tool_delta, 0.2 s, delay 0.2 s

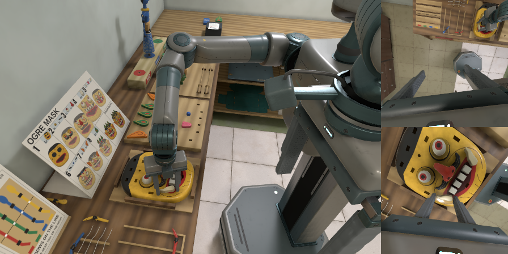R -65 765 500, 0 100 0, 97 0 23, 57. L 168 327 188, 0 100 0, -11 0 99, 128. Base. Camera 795, 1 68 73, 100 -2 0

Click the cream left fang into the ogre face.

R501501486 L500500500500500500500 B500500500
